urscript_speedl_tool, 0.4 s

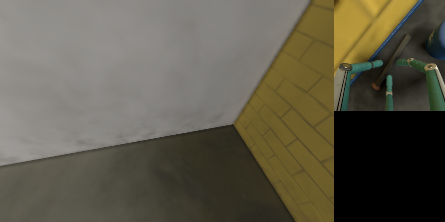R 1770 561 -1041, -42 91 -1, 84 39 37, 38, tips 0 -25 200, 22 13 199, -22 13 200. Base. Camera 1567, 1 75 66, 100 -1 0

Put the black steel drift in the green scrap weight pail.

speedl(in_tool([0.001, 0.014, 0.047, 0.01, -0.01, 0.03]), a=5)
rq_move(199)
set_thumb([0.000, 0.000, 0.000])
set_index([0.000, 0.000, 0.000])
set_middle([0.000, 0.000, 0.000])
set_base([0.000, 0.000, 0.000])
